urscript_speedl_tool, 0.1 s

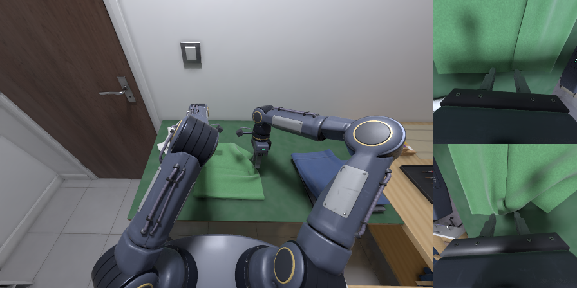R 179 592 407, -1 95 -31, 2 31 95, 41. L -73 613 454, -1 95 -31, -2 -31 -95, 41. Base. Head 0 49. Camera 1461, 0 75 66, 100 0 0

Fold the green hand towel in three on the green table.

speedl(in_tool([-0.006, 0.033, -0.061, -0.25, 0.00, 0.00]), a=5) # right
rq_move(158) # right
speedl(in_tool([0.006, -0.049, -0.060, 0.25, -0.02, 0.00]), a=5) # left
rq_move(157) # left
set_base([0.000, 0.000, 0.00])
set_head([0.00, 0.00])
